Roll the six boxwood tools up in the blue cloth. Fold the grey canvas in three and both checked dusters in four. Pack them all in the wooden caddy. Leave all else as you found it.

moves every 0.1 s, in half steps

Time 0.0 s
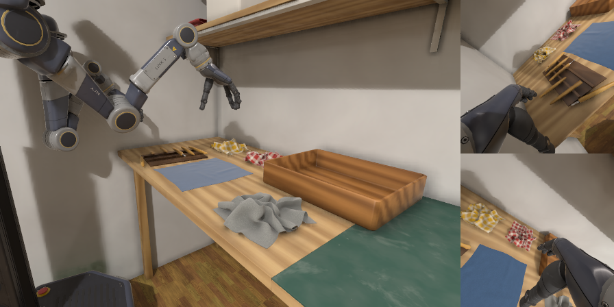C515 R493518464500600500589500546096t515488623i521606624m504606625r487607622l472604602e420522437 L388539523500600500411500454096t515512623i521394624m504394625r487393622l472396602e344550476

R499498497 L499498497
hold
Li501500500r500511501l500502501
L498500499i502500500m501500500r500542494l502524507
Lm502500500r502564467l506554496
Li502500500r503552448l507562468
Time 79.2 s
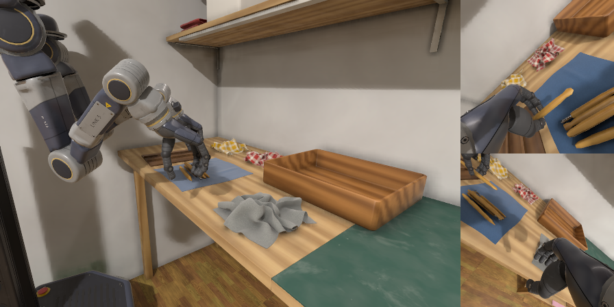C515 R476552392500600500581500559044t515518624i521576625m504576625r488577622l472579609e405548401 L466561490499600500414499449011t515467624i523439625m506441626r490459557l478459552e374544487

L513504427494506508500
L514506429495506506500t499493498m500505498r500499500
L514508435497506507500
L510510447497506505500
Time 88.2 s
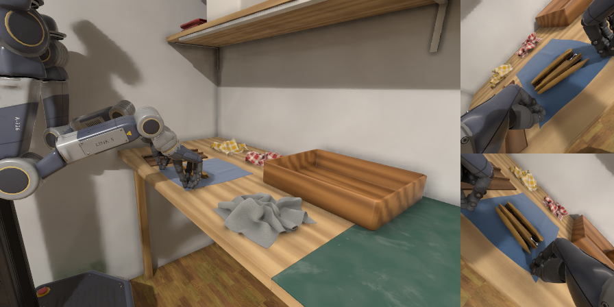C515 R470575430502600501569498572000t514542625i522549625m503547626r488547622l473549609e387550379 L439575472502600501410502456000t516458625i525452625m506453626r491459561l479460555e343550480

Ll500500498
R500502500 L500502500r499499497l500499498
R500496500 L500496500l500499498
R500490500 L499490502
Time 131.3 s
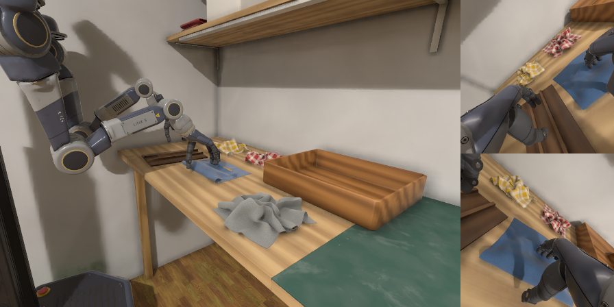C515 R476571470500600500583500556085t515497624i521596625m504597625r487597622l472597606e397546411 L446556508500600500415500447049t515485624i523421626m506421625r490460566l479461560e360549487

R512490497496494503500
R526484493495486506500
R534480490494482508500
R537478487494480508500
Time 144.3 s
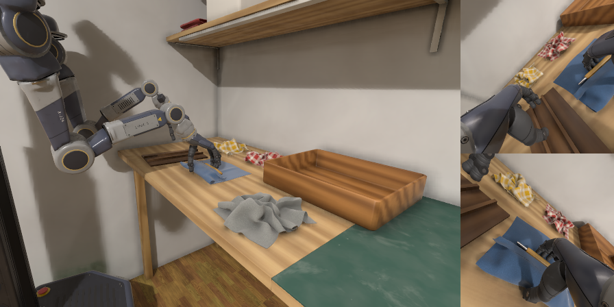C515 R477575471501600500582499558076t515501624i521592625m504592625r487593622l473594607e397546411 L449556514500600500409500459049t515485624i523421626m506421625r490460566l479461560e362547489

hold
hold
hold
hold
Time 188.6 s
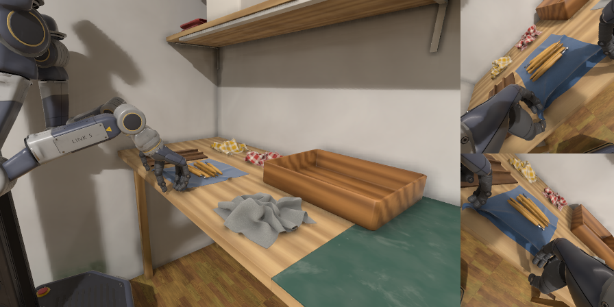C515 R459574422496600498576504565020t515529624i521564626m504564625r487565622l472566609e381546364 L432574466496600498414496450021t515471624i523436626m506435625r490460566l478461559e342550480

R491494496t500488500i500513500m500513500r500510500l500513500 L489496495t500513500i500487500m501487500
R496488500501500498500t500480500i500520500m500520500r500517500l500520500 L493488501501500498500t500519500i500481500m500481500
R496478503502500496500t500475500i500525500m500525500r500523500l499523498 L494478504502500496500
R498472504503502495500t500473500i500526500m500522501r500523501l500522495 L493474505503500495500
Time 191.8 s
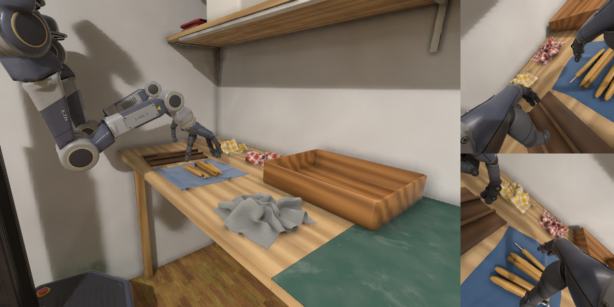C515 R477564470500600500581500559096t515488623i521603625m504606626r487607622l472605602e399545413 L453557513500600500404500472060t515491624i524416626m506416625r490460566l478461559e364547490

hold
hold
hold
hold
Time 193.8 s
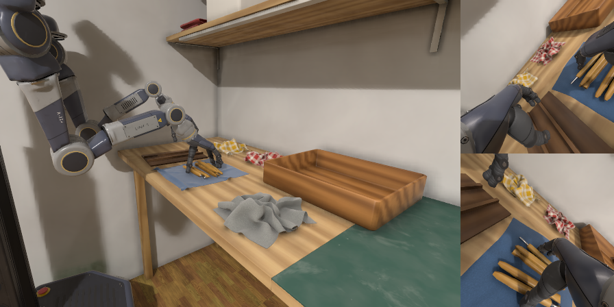C515 R477575470501600500580499560096t515488623i521603625m504606626r487607622l472605602e397547409 L453557513500600500404500472060t515491624i524416626m506416625r490460566l478461559e364547490

hold
Rt500508502i500498501m500497500r500497500l500498501
Rt500516502i500489501m500489500r500488500l500491505
R500498500t500515501m500489500
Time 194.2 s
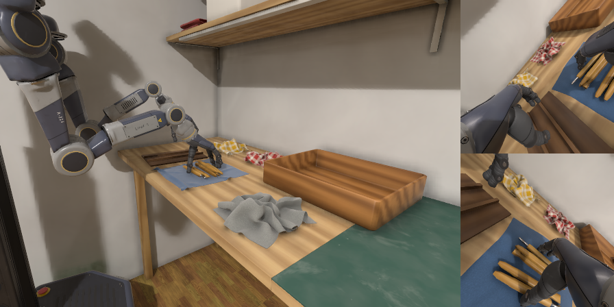C515 R477575470501600500580499560092t515495625i520600626m504602626r487602622l472602604e397547409 L453557513500600500404500472060t515491624i524416626m506416625r490460566l478461559e364547490

Rt500511500i501490500m500489500r500489499
Rt500509499i501492499m500489499r500489500l501491503
Rt500504500i500491500m500488500r500488500l501489503
Rt500506500i500497500m500495500r500495500
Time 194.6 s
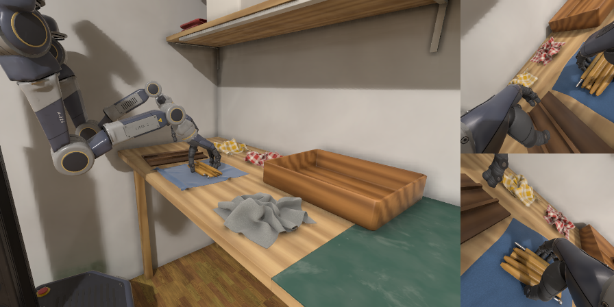C515 R478575470501600500580499560066t515507624i521587626m504587625r487587622l473589609e398547409 L453557513500600500404500472060t515491624i524416626m506416625r490460566l478461559e364547490

Rt500502500i500501500m500501500r500496500
Rt500508500i500499500m500501500l500498500
Rt501513500i500495500m500497500r500499500
Rt500516499i500491500r500498500
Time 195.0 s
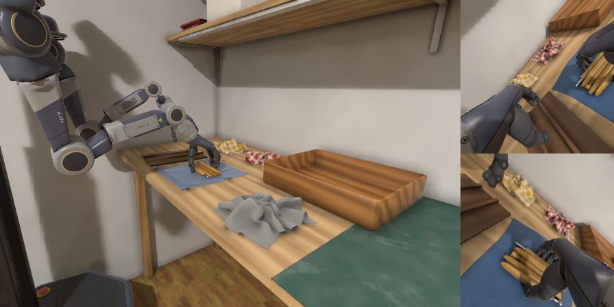C515 R478575470501600500580499560065t515508624i521588626m504587625r487586622l473584609e398547409 L453557513500600500404500472060t515491624i524416626m506416625r490460566l478461559e364547490

hold
Rm500496500
Rt500514499i500491500m500494499l500499500
Rt501515498m500495499l500498500
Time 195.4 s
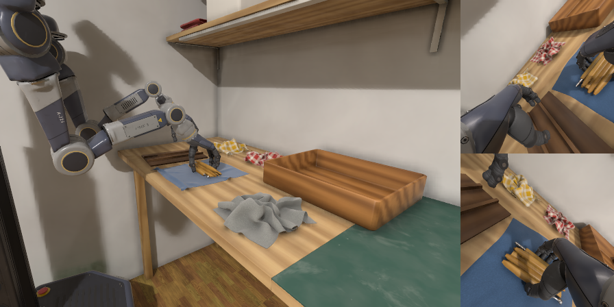C515 R478575470501600500580499560060t515511624i521586626m504586626r487585622l473584609e398547409 L453557513500600500404500472060t515491624i524416626m506416625r490460566l478461559e364547490

hold
Rm500495499r500498500
Rt500494500i500499499m500498500l499502500
Rt499491501
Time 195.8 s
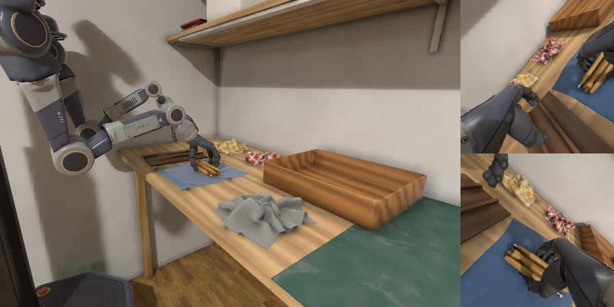C515 R478575470501600500580499560046t516520623i521581626m504582625r487583622l473583609e398547409 L453557513500600500404500472060t515491624i524416626m506416625r490460566l478461559e364547490

Rt499488501
Rt500495500l500501500
R500500500t501500500
Rt500502500
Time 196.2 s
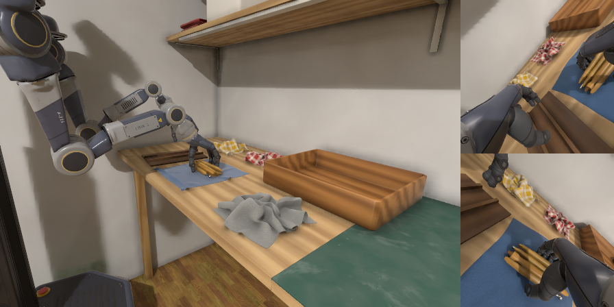C515 R478575470501600500580499560058t515510624i521582625m504582625r487583622l472585609e398547409 L453557513500600500404500472060t515491624i524416626m506416625r490460566l478461559e364547490

R500498500
R500498500
hold
R501498498
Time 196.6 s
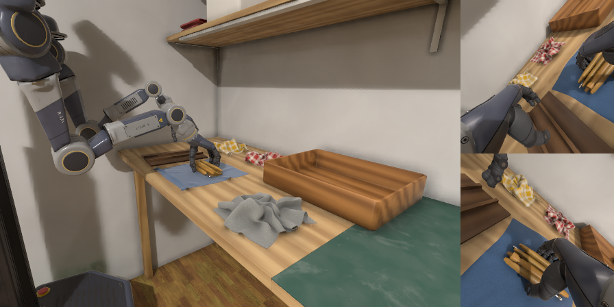C515 R478575470501600500580499560056t515511624i521582625m504582625r487583622l472585609e398546409 L453557513500600500404500472060t515491624i524416626m506416625r490460566l478461559e364547490

R502498501
hold
hold
hold
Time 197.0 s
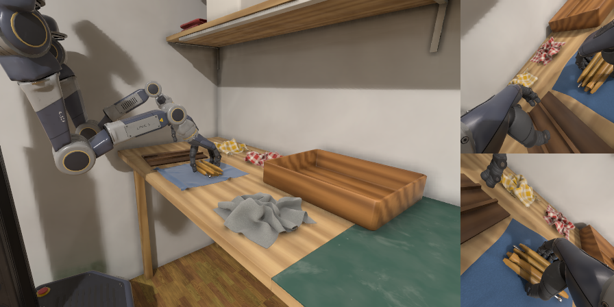C515 R478575471501600500580499560056t515511624i521582625m504582625r487583622l472585609e398546410 L453557513500600500404500472060t515491624i524416626m506416625r490460566l478461559e364547490

R500498500
hold
hold
hold
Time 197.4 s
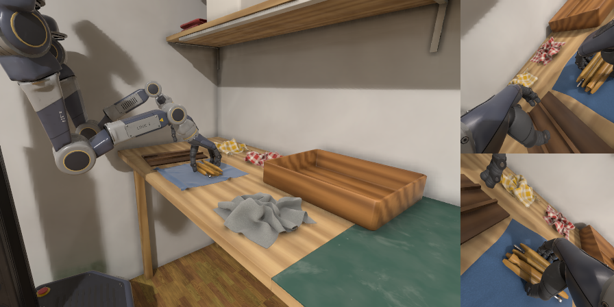C515 R478575471501600500580499560056t515511624i521582625m504582625r487583622l472585609e398546410 L453557513500600500404500472060t515491624i524416626m506416625r490460566l478461559e364547490

hold
hold
hold
Rt500498500i500503500m500503500r500502500l500502500
hold
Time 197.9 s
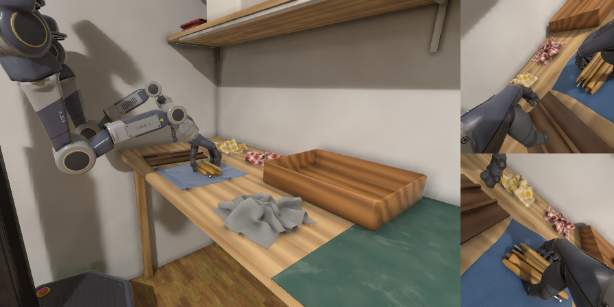C515 R478575471501600500580499560056t515511624i521582625m504582625r487583622l472585609e398546410 L453557513500600500404500472060t515491624i524416626m506416625r490460566l478461559e364547490

Rt500498500r500502500l500502500
hold
R499498497
hold
R497496496
R496494498
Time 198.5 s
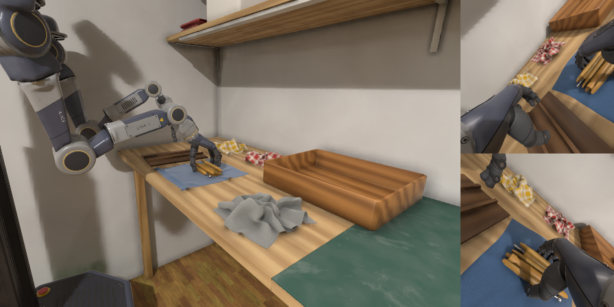C515 R478575471501600500580499560061t515509624i521585625m504585625r487585622l472588609e398546410 L453557513500600500404500472060t515491624i524416626m506416625r490460566l478461559e364547490

R498492499
R498488499
R496490498
R495494497
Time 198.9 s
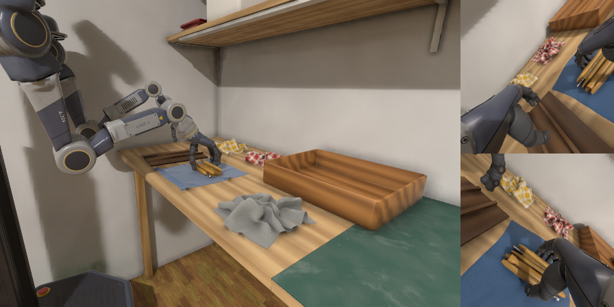C515 R478573471501600501580499560061t515509624i521585625m504585625r487585622l472588609e398546410 L453557513500600500404500472060t515491624i524416626m506416625r490460566l478461559e364547490

R494496495499500502500
R492496494
R494496495
R494498495
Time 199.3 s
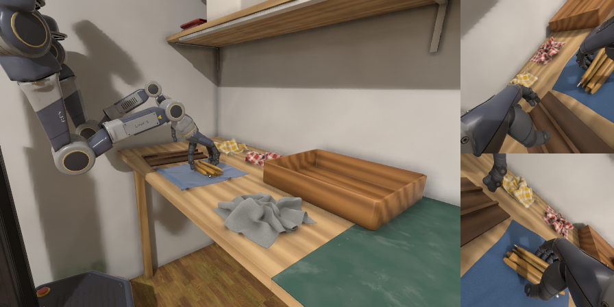C515 R477572470500600500580500560061t515509624i521585625m504585625r487585622l472588609e398546409 L453557513500600500404500472060t515491624i524416626m506416625r490460566l478461559e364547490

R495494496
R498490499
R500484500
R503480499
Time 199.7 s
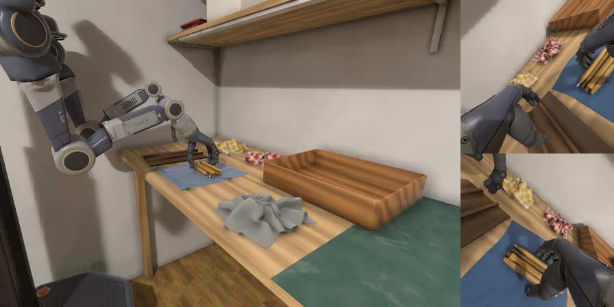C515 R477570469500600500580500560061t515509624i521585625m504585625r487585622l472588609e398546410 L453557513500600500404500472060t515491624i524416626m506416625r490460566l478461559e364547490

R511476496500496500500
R526472488501490498500
R539472479501484498500
R543476476500482500500
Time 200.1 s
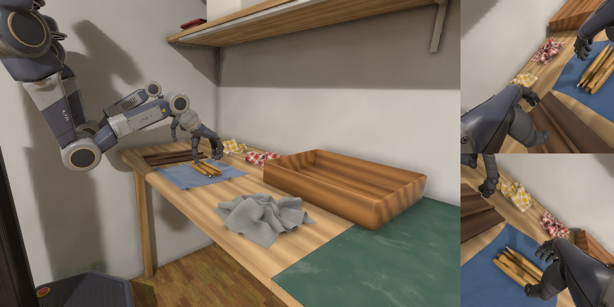C515 R481565468501600500576499564061t515509624i521585625m504585625r487585622l472588609e402545413 L453557513500600500404500472060t515491624i524416626m506416625r490460566l478461559e364547490

R534482481500486500500e526484524
R516490490500492500500
hold
hold
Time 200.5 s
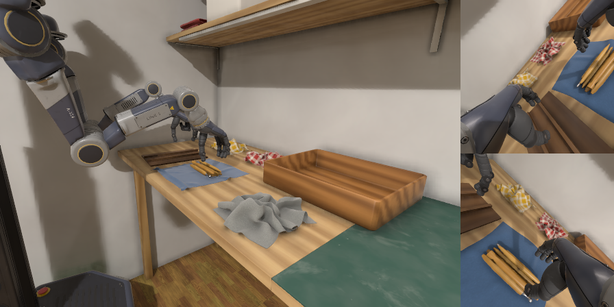C515 R487562465500600500570500571061t515509624i521585625m504585625r487585622l472588609e406542416 L453557513500600500404500472060t515491624i524416626m506416625r490460566l478461559e364547490

hold
hold
R504500495t500508500i500492500m500493500r500493500l500493500 L504500495500494500500t500491500i500507500m500507500
R509500491t500513500i500487500m500488500r500488500l500488500 L510502494500486500500t500487500i500511500m500512500
R514498489i500487500m500488500r500488500 L515504492500480500500t500487500i500511500m500512500
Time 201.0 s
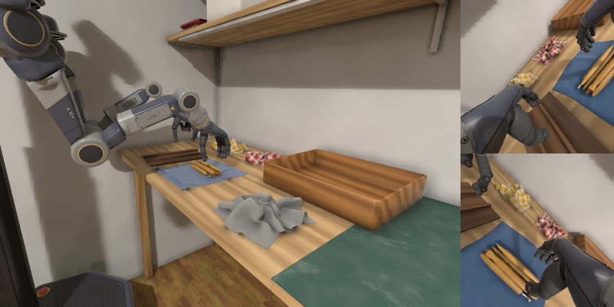C515 R487563464500600500570500571054t515513624i521581625m504582625r487582622l472583610e406542417 L454557513500600500405500469053t515487624i524419626m506419625r490460566l478461559e365547490

R518498486t501500500i499500500m500499500r500495500 L518504491500476500500t500499500i500501500m500501500
R520498485500498500500t500504499i500499500m500499500r500495500l500495500 L519504489501472498500t500494499i500503499m500503499r500499499l501500499
R520498485t500501500i500498500m500497500l500497500 L521504488501470498500t500498500i500504500m500504500r500499500l501500500
R523498485t500503500l500497500 L523504489500468500500m500505500r500500501
